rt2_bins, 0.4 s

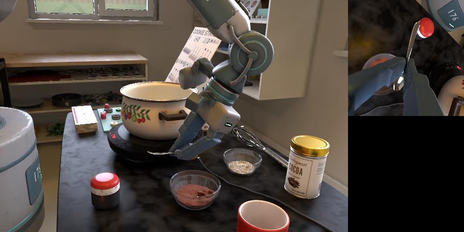R 470 -172 123, -45 23 -86, -17 92 34, 3. Base. Camera 284 -710 397, 29 90 -32, 95 -30 2

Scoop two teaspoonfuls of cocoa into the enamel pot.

0 127 121 120 130 123 136 255 128 128 128
